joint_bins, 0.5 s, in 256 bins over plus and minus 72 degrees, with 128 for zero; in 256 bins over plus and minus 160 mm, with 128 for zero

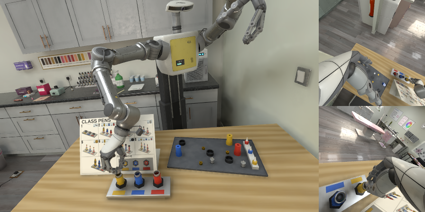R joints 59 83 -89 73 -118 60 -77, 553 -683 111, 0 0 -100, 15 -99 0, 12, tips 16 34 134, 26 62 135, 7 63 135, -11 47 60. L joints 110 2 -31 34 71 -101 82, 693 -204 585, -42 -54 -73, -79 -17 59, 104, tips 9 10 133, 25 -112 135, 6 -113 135, -11 -113 131. Torso joints 895. Base. Camera 1109 -708 593, -83 38 -40, 46 88 -12

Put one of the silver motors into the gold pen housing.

127 128 129 125 134 125 122 0 128 128 128 128 128 128 128 128 128 128 128 128 128 128 128 127 128 128 128 255 128 128 128 128 128 128 128 128 128 128 128 128 128 128 128 128
